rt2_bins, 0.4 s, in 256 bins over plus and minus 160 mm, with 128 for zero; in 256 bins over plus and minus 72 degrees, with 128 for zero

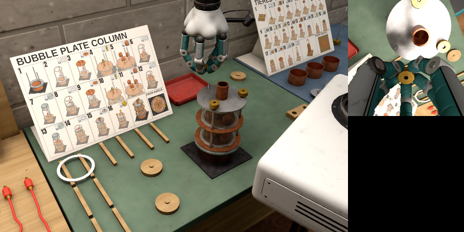R 462 -83 275, 0 -1 -100, 25 97 -1, 21, tips 0 -18 147, 17 -6 146, 11 15 146, -11 15 147, -18 -6 146. Base. Camera 38 544 679, 51 -62 -60, -77 -64 0

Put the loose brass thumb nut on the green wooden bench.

0 132 186 93 128 128 66 246 128 128 128 128 128 128 128 128 128 128 128 128 128 128 128 128 128 128
